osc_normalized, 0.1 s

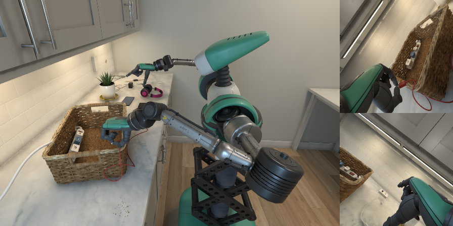R 522 -233 1137, 57 14 -81, 78 22 58, 69, tips 15 -10 124, 15 104 124, 6 44 74, -10 40 66, -21 39 60. L 473 339 1094, 37 13 -92, -88 35 -31, 0, tips 18 -35 106, 19 -54 108, 6 -43 69, -10 -41 61, -21 -40 55. Base. Camera 237 843 1494, 6 -88 -47, -100 -8 1

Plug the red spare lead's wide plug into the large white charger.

[0.000, 0.000, 0.000, 0.000, 0.000, 0.000, -0.43, 0.000, 0.000, 0.000, 0.000, 0.000, 0.000, 0.000, 0.000, 0.000, 0.000, 0.000, 0.000, 0.000, 0.000, 0.000, 0.006, -0.050, 0.000, 0.033, -0.023, -0.111, 1.00, 0.000, 0.000, 0.000, 0.000, 0.000, 0.000, 0.000, 0.000, 0.000, 0.000, 0.000, 0.000, 0.000, 0.000, 0.000, 0.000, 0.000, 0.000]
